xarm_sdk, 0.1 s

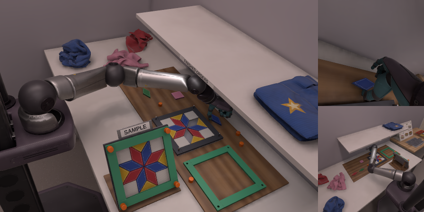R 769 -122 28, 13 -5 -99, 93 -35 14, 47, tips 16 4 123, 15 89 124, 6 44 74, -10 40 66, -21 39 60. Base. Camera 52 -810 851, 39 67 -64, 89 -45 7
arm.set_servo_cartesian([769.4, -122.4, 28.5, 172.0, -0.2, 69.2])
arm.set_gripper_position(419)
arm.move_thumb(15.5, 4.0, 122.9)
arm.move_index(15.4, 89.0, 124.4)
arm.move_middle(6.4, 43.6, 73.9)
arm.move_ring(-9.6, 39.9, 65.9)
arm.move_little(-21.5, 38.6, 59.6)
base.move(0.0, 0.0, 0.0)

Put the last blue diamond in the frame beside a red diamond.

arm.set_servo_cartesian([782.6, -125.6, 28.0, 172.0, -0.2, 69.2])
arm.set_gripper_position(418)
arm.move_thumb(15.5, 4.9, 123.0)
arm.move_index(15.1, 88.9, 124.3)
arm.move_middle(6.4, 43.6, 74.0)
arm.move_ring(-9.7, 39.9, 65.7)
arm.move_little(-21.2, 38.6, 59.0)
